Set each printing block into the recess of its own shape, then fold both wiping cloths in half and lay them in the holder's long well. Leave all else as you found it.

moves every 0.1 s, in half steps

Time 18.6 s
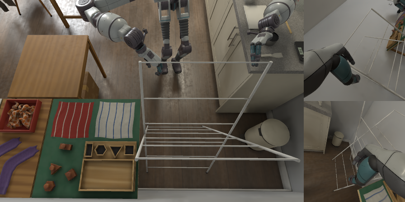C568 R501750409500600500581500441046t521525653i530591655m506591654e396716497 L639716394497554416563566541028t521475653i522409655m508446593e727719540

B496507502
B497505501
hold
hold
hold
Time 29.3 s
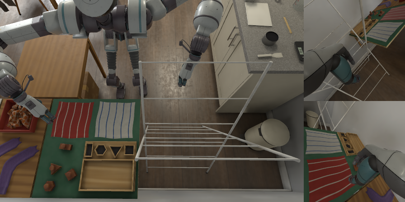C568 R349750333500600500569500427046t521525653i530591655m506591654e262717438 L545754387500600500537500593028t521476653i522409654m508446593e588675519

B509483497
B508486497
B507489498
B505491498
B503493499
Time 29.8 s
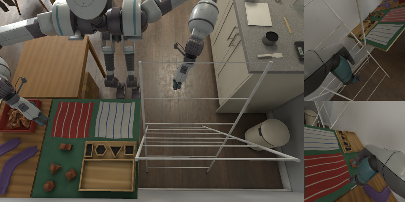C568 R341750330500600500568500427046t521525653i530591655m506591654e255717435 L538754383500600500538500593028t521476653i522409654m508446593e581675513

B502496499
hold
hold
hold
R506508491500498500500
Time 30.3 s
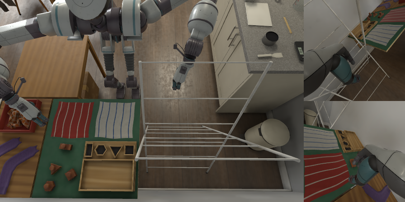C568 R341750330500600500568500427046t521525653i530591655m506591654e254717435 L537754383500600500538500593028t521476653i522409654m508446593e580675512

R510518479500496500500
R522534459500492500500
R531548441500488500500
R540562426500486500500
R543568418500484500500
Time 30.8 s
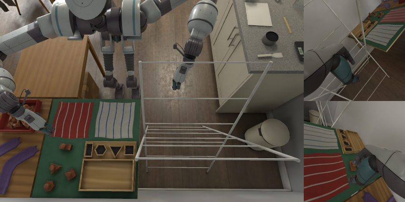C568 R348761316500600500575500433046t521525653i530591655m506591654e259726422 L537754383500600500538500593028t521476653i522409654m508446593e580675512

R546570417500482500500
R545568419498482500500e550548418
R542564424498486500500e548540427
R537556432498488500500
R527540450498490502500
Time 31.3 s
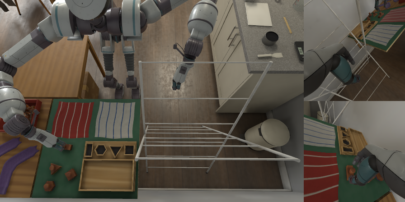C568 R358777297500600501583500444046t521525653i530591655m506591654e272738402 L537754383500600500538500593028t521476653i522409654m508446593e580675512

R516524468498494502500
R506510487
R501502496498500500500
hold
hold
hold
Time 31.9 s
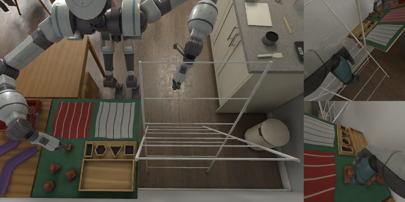C568 R360779294500600500584500446046t521525653i530591655m506591654e275740398 L537754383500600500538500593028t521476653i522409654m508446593e580675513

hold
R498500502
R495500503
R495500505
hold
hold
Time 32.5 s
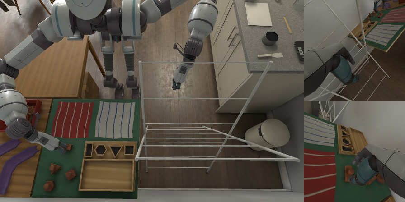C568 R359779295500600500584500446046t521525653i530591655m506591654e274740399 L537754383500600500538500593028t521476653i522409654m508446593e580675513

hold
R500508498
R502514498t500503500i500498500m500499500
R504524499t500506500i500495500m500495500
R504528499t500509500i500492500m500492500
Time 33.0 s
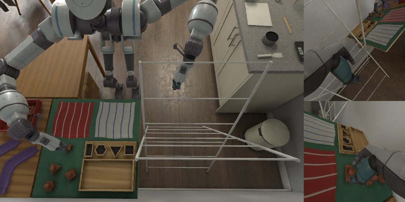C568 R359783294500600500584500446038t521529653i530588655m506588654e274741399 L537754383500600500538500593028t521476653i522409654m508446593e580675513

R502530500t500510500i500490500m500490500
R500524500t500510500i500489500m500489500
R500516500t500507498i500495499m500498499
R500510500t501515495i500491497m500497498
Rt503526490i500485494m500494497
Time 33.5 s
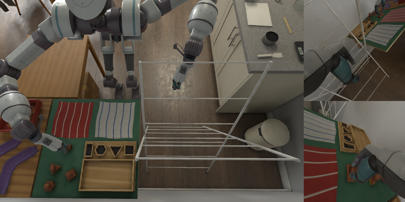C568 R359787294500600500584500446018t521540652i530578654m506579653e275743399 L537754383500600500538500593028t521476653i522409654m508446593e580675513

Rt503524491m500493497
Rt503525491i499484494m501493497
Rt503526490i499483494m501492497
R500500500t504529489i499480493m501489497
R500490500
R502476498500502500500
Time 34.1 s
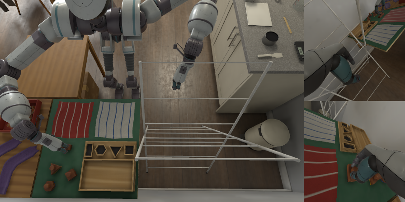C568 R359787295500600500584500446016t521541652i531577654m506579654e275743400 L537754383500600500538500593028t521476653i522409654m508446593e580675513

R509460498500508500500e497480493
R517452497500518500500t504527490i498482494m500490496
R527460497500528500500t503525491i498483494
R533480496500534500500t503524491i499484494m501491496
R536494494500538500500t503523492
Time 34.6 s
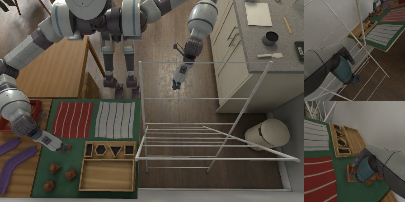C568 R364778294500600500573500432016t521541652i530577654m505578654e275740398 L537754383500600500538500593028t521476653i522409654m508446593e580675513

R536500494500538500500t503522493i500485495m501492497
R535502496500538500500i499485495
R535500496500538502500
R535500496498538502500i499486495
R536500494498538500500
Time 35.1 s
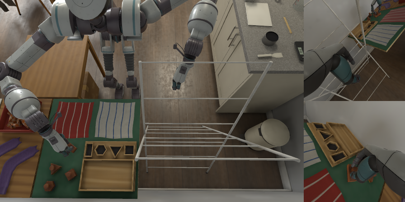C568 R373778292500600500546500411017t521540652i530577654m506579654e279742393 L537754383500600500538500593028t521476653i522409654m508446593e580675512

R535502496500538500500t503521493e525508472
R536500494500538502500
R536498494500538502500
R535500496500538500500
R535500496500538500500
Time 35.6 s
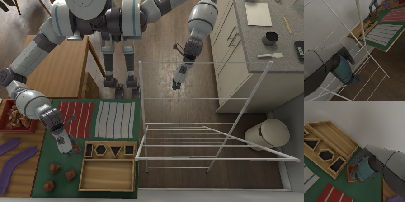C568 R382778291500600500513500401017t521540652i531577654m506579654e287745385 L537754383500600500538500593028t521476653i522409654m508446593e580675512

R535500496500538502500
R537500497500538502500
R538500495500538502500
R538502495500538502500e555510457
R536500494500538502500e557506458
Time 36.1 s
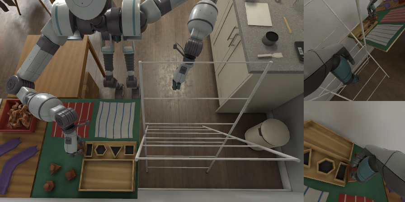C568 R391778290501600500479500402017t521540652i531577654m506579654e300750375 L537754383500600500538500593028t521476653i522409654m508446593e580675512

R531500496500534502500
R529500497500530502500
R521502498502522502500
R514502499502514500500
R506500499500506500500
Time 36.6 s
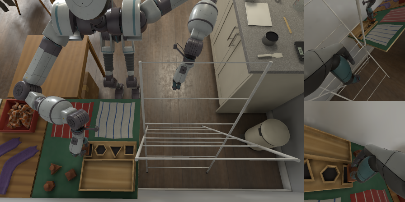C568 R397778289500600500457500410017t521540652i531577654m506579654e311752368 L537754383500600500538500593028t521476653i522409654m508446593e580675512

R500500500500502502500
hold
hold
R508502499500502500500
R513506498
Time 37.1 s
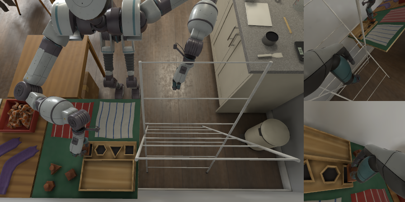C568 R398778289500600500456500410017t521540652i531577654m506579654e312752368 L537754383500600500538500593028t521476653i522409654m508446593e580675512

R511512498
R504516499
R502518500
R500520500
R500518500t504520493
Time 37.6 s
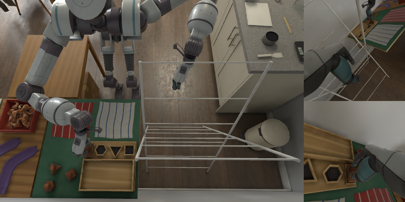C568 R399782289500600500455500411017t521540652i531577654m506579654e313754368 L537754383500600500538500593028t521476653i522409654m508446593e580675512

R500516500
hold
R500504500t501521493m501488496
Rt498513495i499496499m500491497
Rt498512496
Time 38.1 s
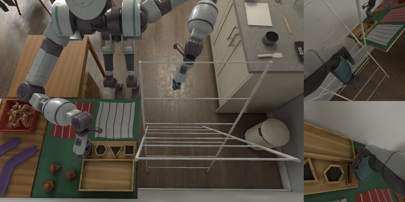C568 R400784288500600500456500410000t526551649i530566650m506577654e314755368 L537754383500600500538500593028t521476653i522409654m508446593e580675513

Rt498511497i500496500
Rt498508497i500497500m500493498
Rt497505499i500499501
Rt497502499i500501501m501494498
Rt496500500i500503501m501494498
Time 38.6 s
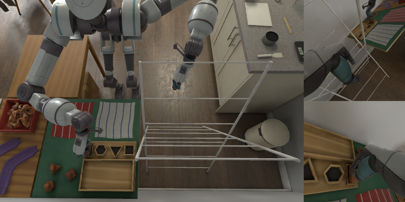C568 R400784288500600499456500410001t526550651i529566651m505578655e313755368 L537754383500600500538500593028t521476653i522409654m508446593e580675512

Rt496499501i500504502m500495499
R495504503502502500500t496497501i500505502m500496499
R495502503t496490501i500512503m500502499e496494499
R497502504t496482502i500519503m500509499
R498500502t497480501i500519502m500510498
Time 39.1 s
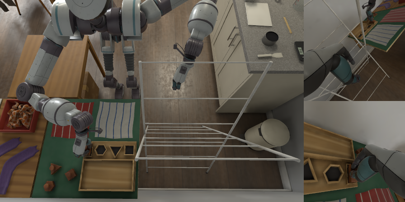C568 R399784288500600500455500411020t523539653i529576654m506582655e313754368 L537754383500600500538500593028t521476653i522409654m508446593e580675512

R500496502500500500500t498485501i500515501m500510500
R500486500m500505500
R498478500t500497500
R496472497
R489472494500496500500
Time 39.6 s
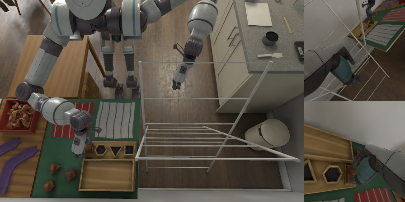C568 R399780288500600500455500411046t521525653i530591655m506591654e313753367 L537754383500600500538500593028t521476653i522409654m508446593e580675512

R472478485500490500500
R452486475500486500500
R429494465500480500500e442478530
R414498458500476500500e432476538
R405498452500472498500e429476544
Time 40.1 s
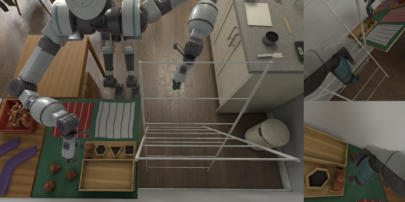C568 R386777282499600500468500405046t521525653i530591655m506591654e302748372 L537754383499600500538500593028t521476653i522409654m508446593e580675513

R403500452500470498500e435478543
R402500449498470498500e441480542
R403502452498472498500e450484540
R403500452498472498500e457482533
R411500455498474500500e467484526
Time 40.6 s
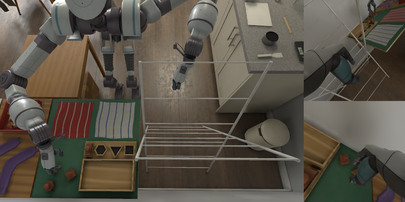C568 R362777269500600501493501400046t521525653i530591655m506591654e289743382 L537754383499600500538500593028t521476653i522409654m508446593e580675513

R424504462498478500500e476488520
R444510471498484500500
R464516483500490500500
R485516491
R496508497
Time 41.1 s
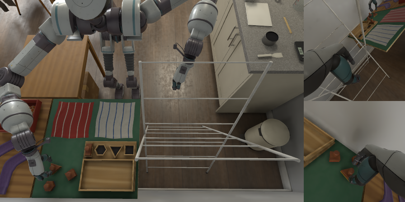C568 R349779263500600501506501400046t521525653i530591655m506591654e286742385 L537754383500600500538500593028t521476653i522409654m508446593e580675513

R500502500498500500500
hold
hold
R501506496
R503514494t500503500i500497500m500498500
